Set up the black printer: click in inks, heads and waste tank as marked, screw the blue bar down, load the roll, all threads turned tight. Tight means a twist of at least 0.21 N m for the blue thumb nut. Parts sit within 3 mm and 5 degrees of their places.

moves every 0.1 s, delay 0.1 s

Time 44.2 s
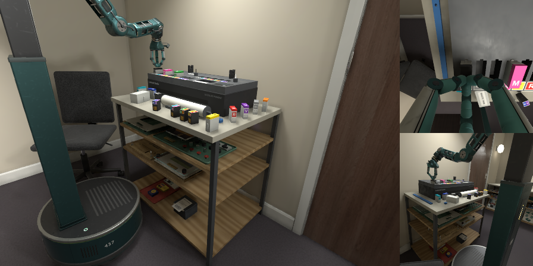C522 R431534617500600500526500404003t500490651i508505651m492505651e395482549

R500506500i502501502
R500507499
R499510499t500502499i498499499m502499499
R499513499t500506497i493496496m508496496
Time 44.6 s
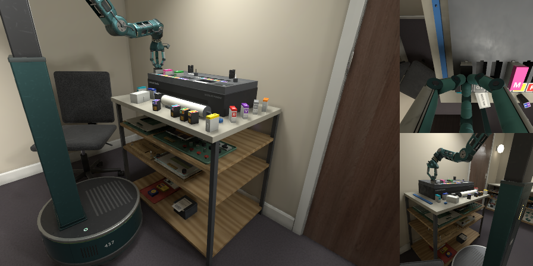C522 R431535618500600501526501404005t500489652i509505652m491505651e395482549

R499516499t500509495i489493493m512493493
R500518498t500509496i488493493m512493493
R499520497t500510495i486492491m514492491
Rt500511495i485491491m515491491
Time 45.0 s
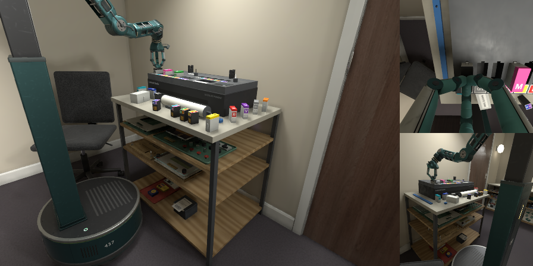C522 R431535618501600503526502404000t500493649i506504649m494504649e395481549

Ri485491490m515491490
R500519498
hold
hold
R500498497
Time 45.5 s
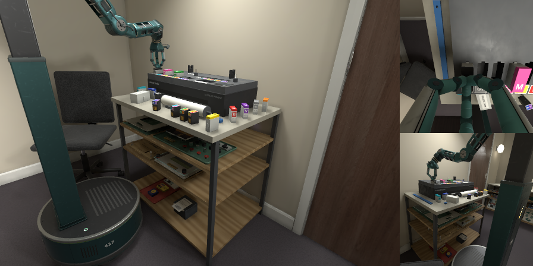C522 R431536618501600503526502404000t500493649i506503649m494503649e395481549

R500479497
R501476501
Rt500496502i504502503m496502503
hold
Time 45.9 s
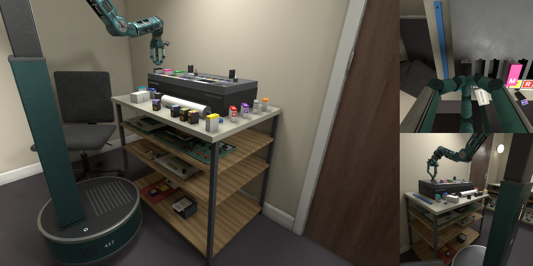C522 R432530618500600500526500404000t500493650i506504650m494504650e395482549

Rt500496502
hold
hold
hold
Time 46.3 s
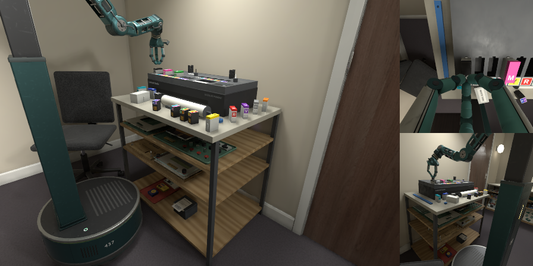C522 R431529617500600500526500404006t500489652i510506652m491505652e395481549

R501501501
hold
hold
B501500500
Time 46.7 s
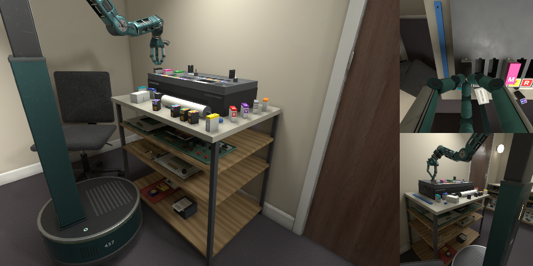C522 R431529618500600500526500404006t500489653i510506652m490505652e395481549

B509500500
R500501501499500500500 B521500500
B530500500
B525500500
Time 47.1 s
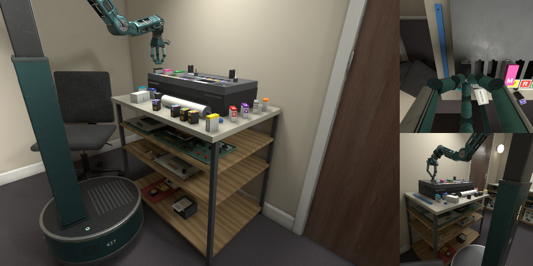C522 R434529620500600500526500404006t500489653i510506652m490506652e401481554

B512500500
hold
hold
hold
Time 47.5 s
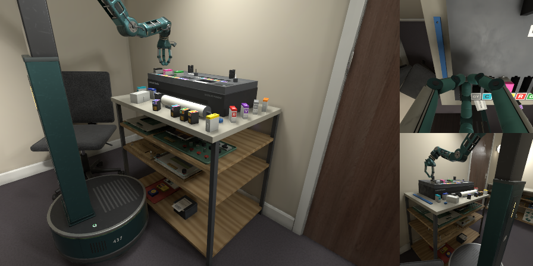C522 R440530625499600499526499404006t500489653i510506652m490506652e404481556

hold
hold
hold
hold
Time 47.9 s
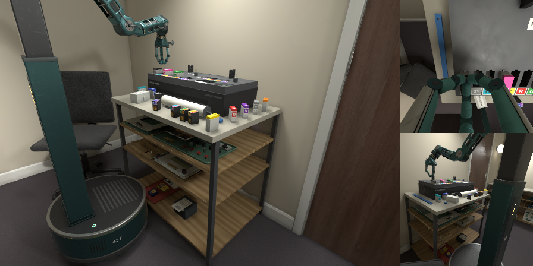C522 R439530625500600499526500404006t500489653i510506652m490506652e403481556

hold
hold
R491498492499493497500t500499500i501501500m499501500
R485499487498486493500t500493500i506503500m494503500
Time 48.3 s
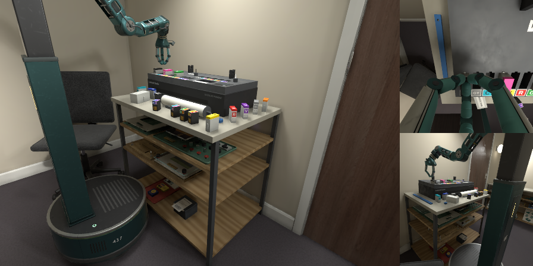C522 R438529624500600500527500404006t500489653i510506652m490506652e402482555

R478500480497479489500t500488500i510506500m489506500
R472500475496475487500t500484500i514508500m486508500
R469503469494473485500t500483500i516509500m484509500
R470507467492472484500
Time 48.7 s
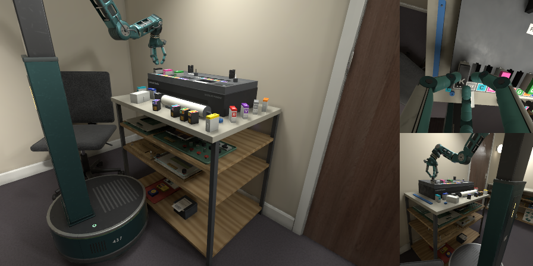C522 R429529615517598497554488417032t500474653i521512652m479512652e392489548

R476513465490473483500t500494500
R482518465489474482500
R487522466487475482500
R490525468486476483500
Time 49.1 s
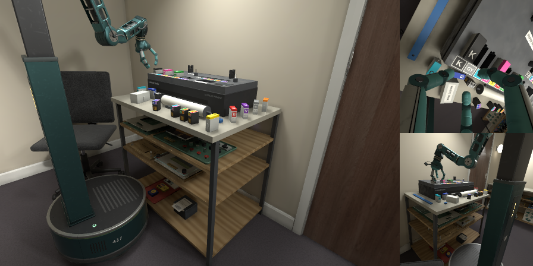C522 R420535601543590495575461446052t500466653i530517652m470517652e380496536

R493526472486478485500
R496526477487481488500
R500527484488484491500
R503528490490487494500
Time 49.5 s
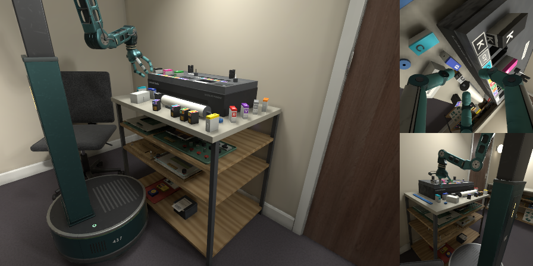C522 R418546589563578494576437484052t500466653i530517652m470517652e375498527

R503526495494492497500
R501521498497496499500
R500512499
R500504500
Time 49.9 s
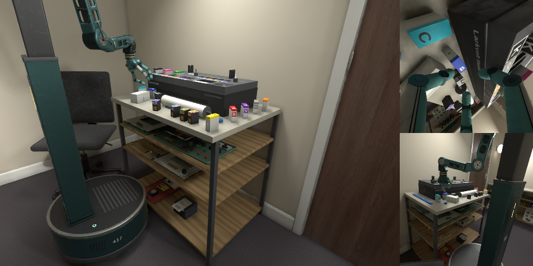C522 R419555588565575494575434494052t500466653i530517652m470517652e375498527

hold
hold
R500506501500501500500
R500512502500502500500
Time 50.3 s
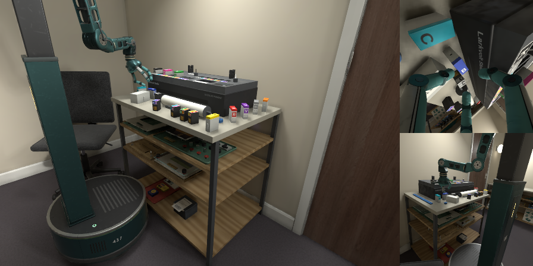C522 R419555588565576494575434493052t500466653i530517652m470517652e375498527

R500516502
R500516501
R500517500
R500517500
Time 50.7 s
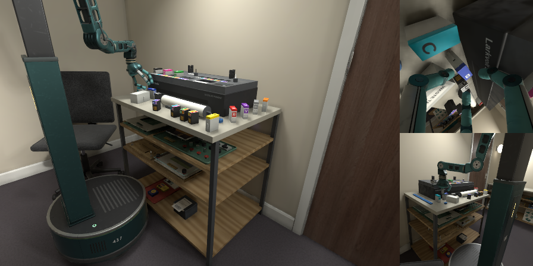C522 R419563589565575493575434492052t500466653i530517652m470517652e375497529

R500518500
R500517500
R500512500
R500507500
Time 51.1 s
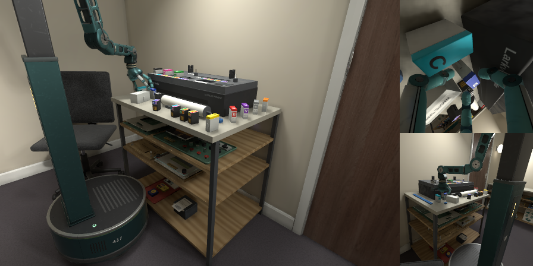C522 R419569589565575493575434492052t500466653i530517652m470517652e376497530

hold
hold
hold
Rt500505500i496498500m504498500
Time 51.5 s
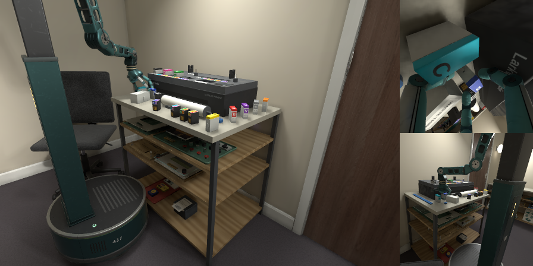C522 R419570589565576493575434492052t500466653i530517652m470517652e376497530

hold
Rt500505500i496498500m504498500
Rt500505500i496498500m504498500
Rt500505500i496498500m504498500
Rt500505500i496498500m504498500
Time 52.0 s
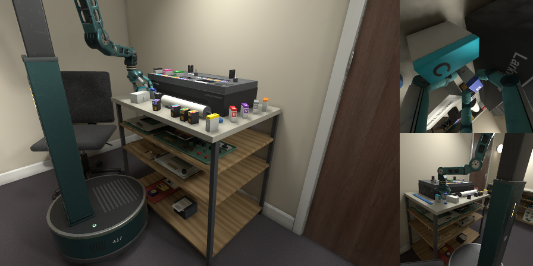C522 R419570589565576493575434492039t500474653i525514652m476514652e376497530

Rt500505500i496498500m504498500
Rt500505500i496498500m504498500
Rt500505500i496497500m504498500
Rt500505500i495497500m504498500
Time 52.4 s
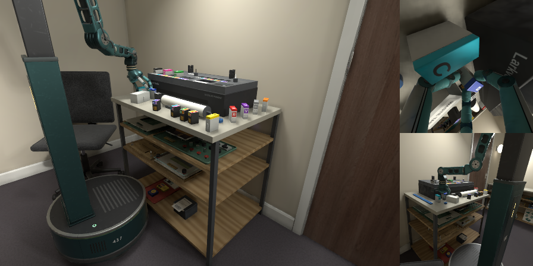C522 R419570589565576493575434492030t500479653i521512653m479512652e376497530

Rt500500499i500500499m504498500
Rt500502499i498499499m501499500
Rt500507497i490494495m508495496
Rt500513495i482490492m515491492
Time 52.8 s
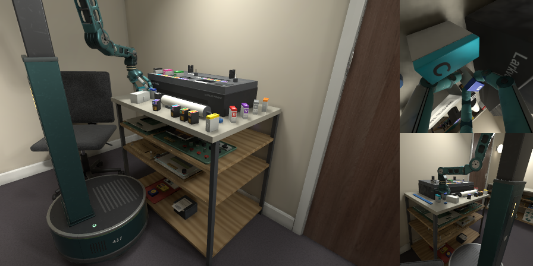C522 R419570589565576493575434492027t500481652i521512653m481511653e376497530

Ri484491492m514492492
Rt500509496
R501497500i485491493m514492493
R501492500i484491492m514492492
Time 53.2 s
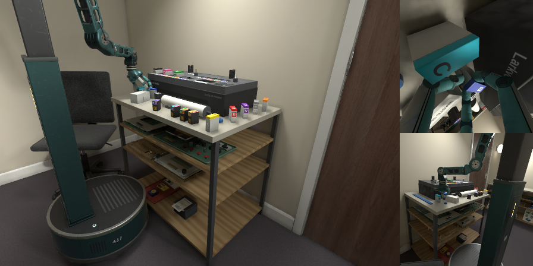C522 R419570589565576493575435492020t500486651i519511652m483510652e376497530

R500483500t500505497m515492492
R500473500t500505498i484492492m515492492
R500474500i483491491m516492491
R500486500t500507497i481491490m518491490
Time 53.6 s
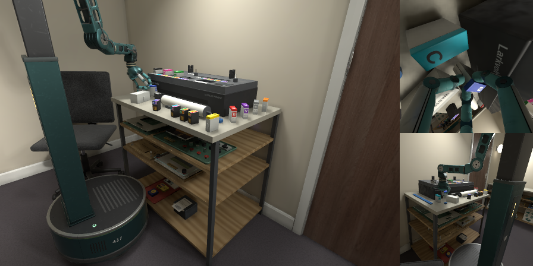C522 R419562589565576494575435492019t500487650i519511652m483510652e375497528

Rt500509495i479490488m520490488
Ri479490489m521490488
Rt500508496i478490489m521490488
Ri478490489m521490488
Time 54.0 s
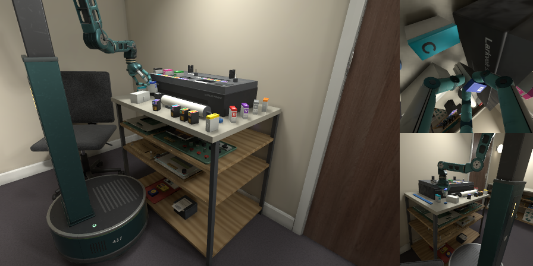C522 R419560589565576493575435492019t500488650i518511652m483510652e375497528

R500497499i478491489m521490488
R499486499i478491489m521490488
R497475499500499500500i478491489m522490488
R483475497499492502500i478491488m522490487
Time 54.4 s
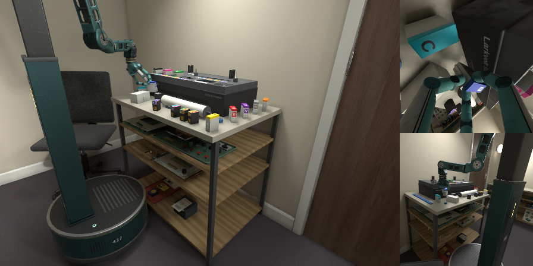C522 R419557588565576493575435492019t500488650i518510652m483510652e375498528

R467481493498484504500i478492488m522491487
R453491489497476505500i478492488m522491487
R446500488496472506500i478492489m522491488
R445507490496470506500t500507497i478493489m522491488
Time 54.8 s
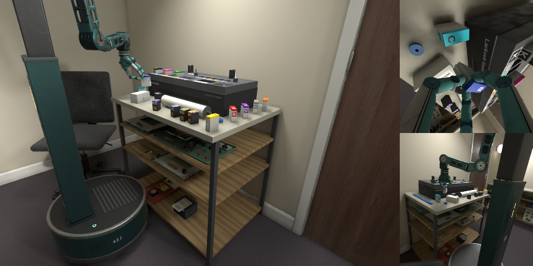C522 R404550586560579508578439514018t500488650i518510652m483510652e372499518

R448510494497469506500i478493489m522491488
R454513501499469504500i477493489m522491488
R460515506500471503500i477493488m523492487
R466516509501473501500i477494488m523492487
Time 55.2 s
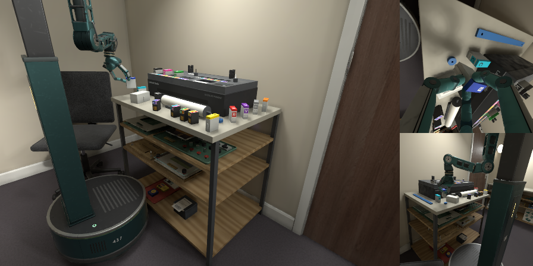C522 R383555586547583529568445548018t500488650i518510652m483510652e371499512

R471515510502476500500i477494488m523492487
R476516509502480500500i477494489m523492487
R482518507502485500500t500506497i477494489m523492487
R489519504501491500500i477494489m523492487
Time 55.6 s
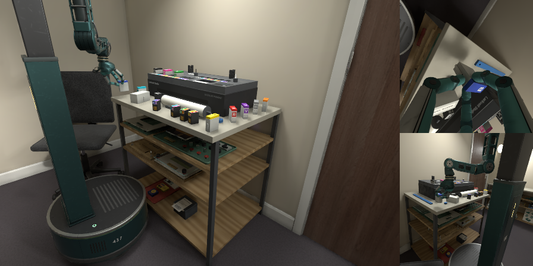C522 R370563591534582545548443567018t500488650i518510652m483510652e372499512

R496518501i477494489m524492487
R499511500500499501500i477494489m524492487
Ri477494488m524492486
Ri476494488m524492486
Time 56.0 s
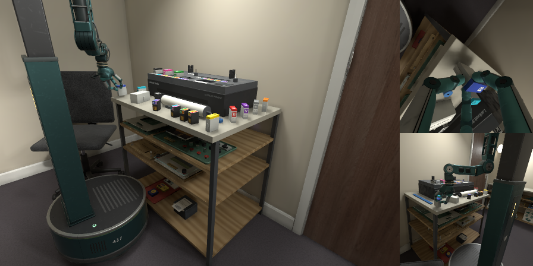C522 R369568592532582547546443569018t500488650i518510652m483510652e372499513

Rt500505497i476495488m524492486
R500500500i476495488m523492487
R500501500i476495488m523493487
R500503501499500500500i476495488m523493487
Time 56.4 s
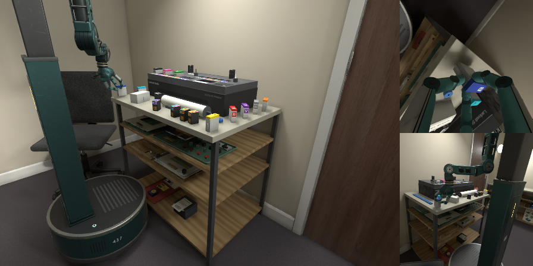C522 R369568592532582547546443569019t500488650i518510652m483510652e372499513

R500503500t500505498i476495488m523493487
R500503500498501501500i476495488m523493487
R500503500i476495488m523493487
R500503501499500501500i476495488m523493487
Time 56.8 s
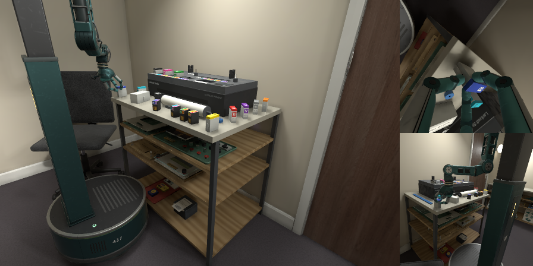C522 R369569592532584544547445569019t500488650i518510652m483510652e371499515

Rt499504498i476495488m523493487
Ri476495488m524493487
Ri476496488m523493487
Ri476496488m523493487
Rt500503499i481496492m517494491
Rt500501500i493499498m506498498
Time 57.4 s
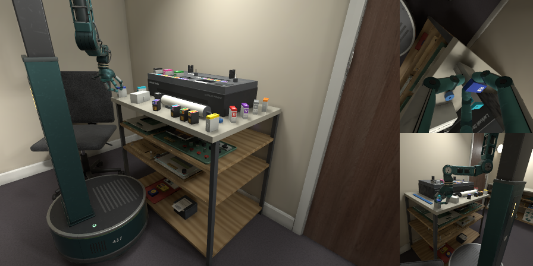C522 R369570592531584544547446570019t500487650i518510652m483510652e371499515

Rt500499500i501500500m499500500
Rt500499500
Rt500498500i501501500m499501500
Rt500497500i501501500
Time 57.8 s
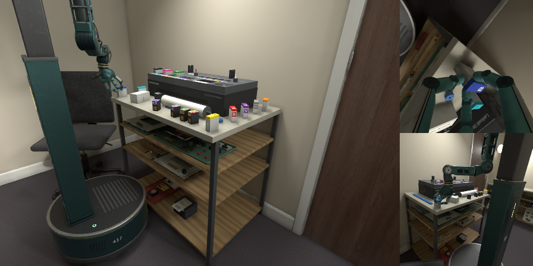C522 R369570592531584544547446570024t500486651i520512652m480511652e371499515

Rt500492500i505503499m496503499
Rt500488501i507504500m493504500
Ri505503500
Rt500493502i502501501m498501501
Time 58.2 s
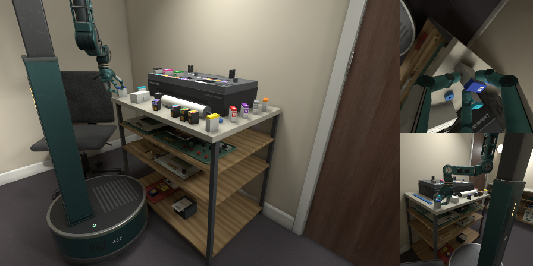C522 R369570592531584544547446570039t500475651i526515652m475514652e371499515

Rt500497501i499499500
R500497500i499499500
R500494500t500499500
R500489500
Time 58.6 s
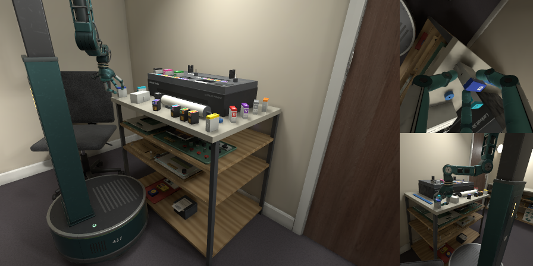C522 R369568592531584544547446570041t500472652i525515652m475514653e371499515

R500487500
R500490500
hold
hold
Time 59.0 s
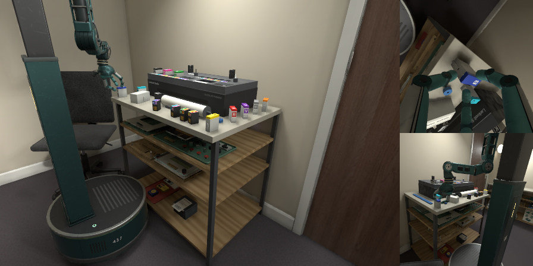C522 R369565592531584544547446570041t500471652i525515652m475514653e371499514

hold
R500486501499502501500t500499500i501500500m499501500
R500474501499504502500
R501476503497509506500
R503486505495513509500
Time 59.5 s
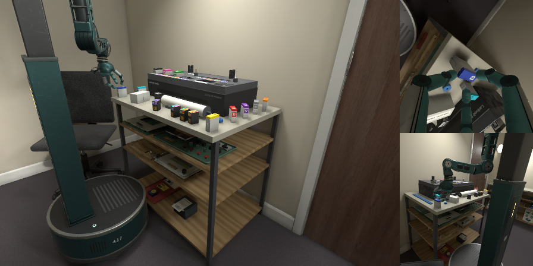C522 R369558592531585542551448568042t500471652i526515652m475515653e371499515

R504491507492513509500
R504495506490509507500
R503503504491503505500
R501510502494500502500
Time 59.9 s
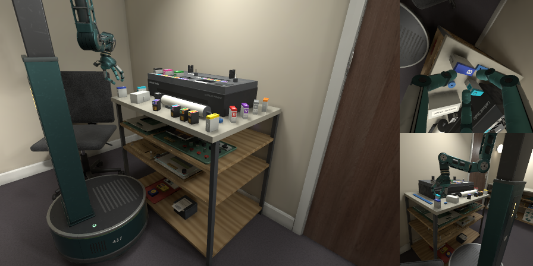C522 R370555594526593527567462564043t500471652i526515652m474515653e371498524

R500509499497499500500
R500503499
hold
hold
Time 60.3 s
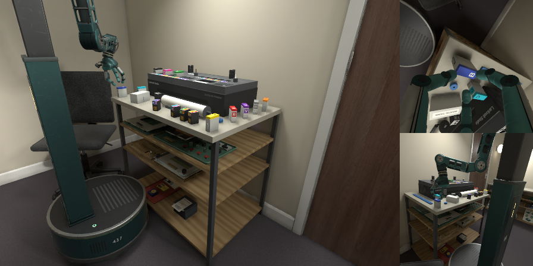C522 R370558594524594524566466566043t500471652i526515652m474515653e371498525

R500506501
R500512501
R500515501
R500515500
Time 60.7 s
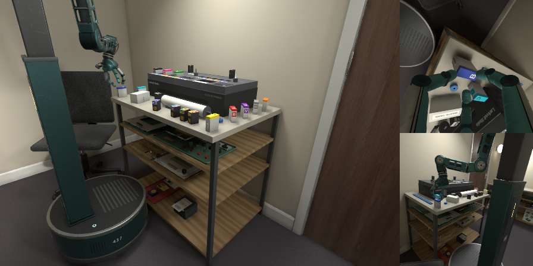C522 R371561594525594524566466566043t500471652i526515652m474515653e371498526

R500516500
R500515499
R500511500
R500507500
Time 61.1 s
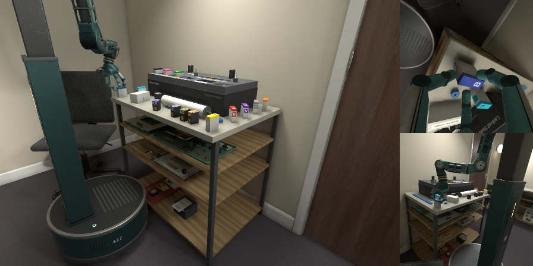C522 R371568594525594524566465566043t500471652i526515652m474515653e371498526

hold
hold
Rt500503500i498499500m503498500
Rt500505500i496498500m505497500
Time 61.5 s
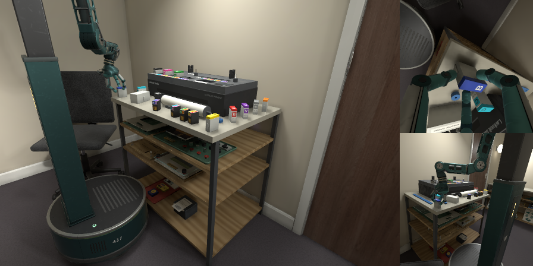C522 R371569594525594524566465566042t500471652i526515652m475515653e371498527

hold
Rt500505500i496498500m505497499
Rt500505500i496498500m505497499
Rt500505500i496498500m505497500
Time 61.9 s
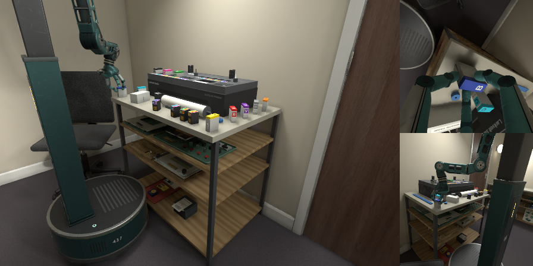C522 R371569594525594524566466566028t500478653i521512652m481511652e371498527

Rt500505500i496498500m504498500
Rt500503499i497498499m503498499
Rt500508496i489494495m511494494
Rt500513493i482489490m518490489
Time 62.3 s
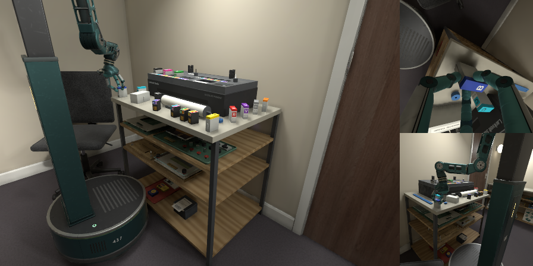C522 R371569594525594524566466566024t500481652i519511652m483510652e371498526

R500499500t500515492i480488488m520489488
R500494500t500514493
R500487500t500510495i480489489
R500478500t500509496
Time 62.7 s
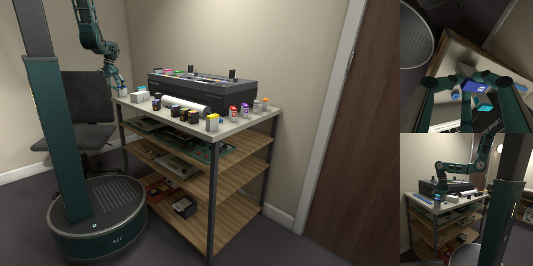C522 R371566594524594524566466566021t500485650i519511652m484509651e371498526

R500473500i480489489m519490489
R500480500i480489489m519490489
Ri480489489m520490489
R500499500i480490489m520490489
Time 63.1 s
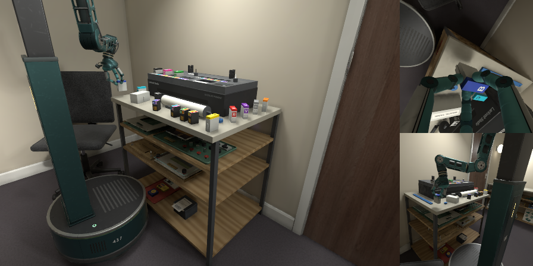C522 R371559594524594524566466566021t500484650i519511652m484509651e371498526

Ri479490489m520490489
R500498500i479490489m520491489
R503487501502503501500i479490489m520491489
R508477501503509502500i479490489m520491489
R517479499504519504500i479490489m520491489
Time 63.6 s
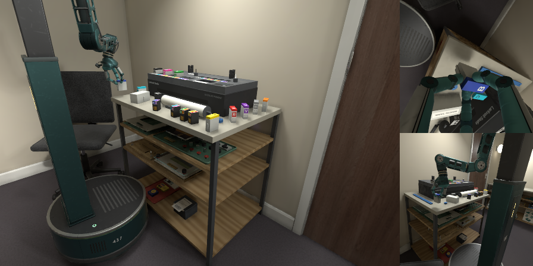C522 R371555594524594525568465564021t500484650i519511652m484509651e371498525

R525486497505527506500i479490488m521491488
R532489496505532508500i479491488m521491488
R535488497504533509500i479491488m521491488
R538486497502534509500t500508496i479491488m521492488
